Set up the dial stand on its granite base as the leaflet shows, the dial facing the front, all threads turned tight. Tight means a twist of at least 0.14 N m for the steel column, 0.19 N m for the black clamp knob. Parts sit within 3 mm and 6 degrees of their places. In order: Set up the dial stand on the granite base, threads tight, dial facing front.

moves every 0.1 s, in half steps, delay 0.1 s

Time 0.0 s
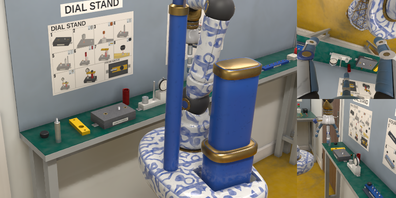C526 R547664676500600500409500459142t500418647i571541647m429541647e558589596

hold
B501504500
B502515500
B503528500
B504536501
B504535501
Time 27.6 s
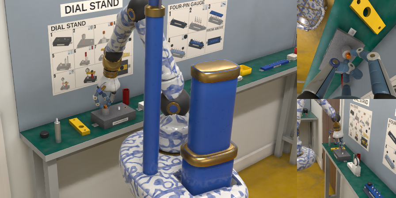C526 R462710668487598512439482577032t500527599i519510646m481511646e497593607

hold
Rt500500501
hold
Rt500501502
Rt500501502
R500496500t500501502
R500492500
R500486500t500500501
R501478498
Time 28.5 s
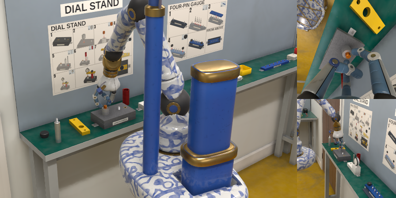C526 R462709668487598512439482577033t500528602i520511646m480511646e498593606

R503472499
R503470499t500500499
R503474499
R501486498t500500501
R500496500t500500501
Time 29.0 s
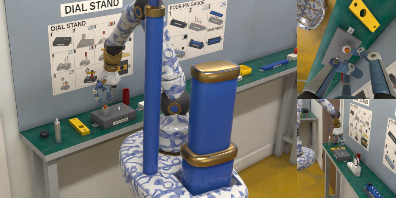C526 R463703667487598512439482577033t500528601i520512646m480511646e503591604

hold
hold
R500492500t500478530i498499501m502499501
R499484497500498500500t500454541i502501500m498501500
R491476491501486498500t500456535i502501500m498501500
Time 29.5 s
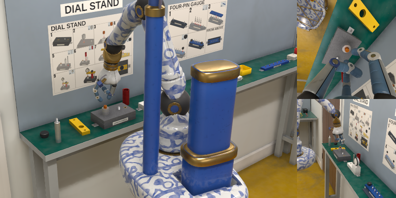C526 R462701667487598512439482577020t500509629i520511647m481511647e505591604

R481474484503470495500t500467517
R467472471504448491500t500485506
R455474459506426487500t500493502
R447476453506412487500
R444480449504406486500t500499500
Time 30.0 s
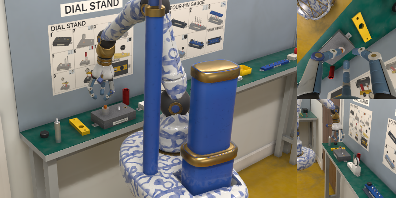C526 R454694660489599511410486541033t500476646i522512647m479512646e507590602

R442486449503404488500t500499500
R441488448503402488500
R441490446501402489500e468508489
R441494446501402489500
R439496447500402491500
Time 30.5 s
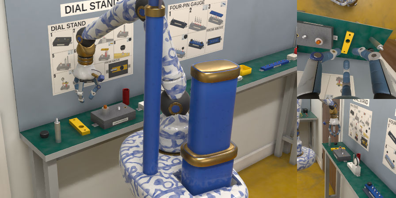C526 R439691646494600506412497453034t500475646i522512647m479512646e500592600

R441498448499402493500
R442502449498404495500
R446504450498408495500
R453508458497420496500
R463512467497436496500
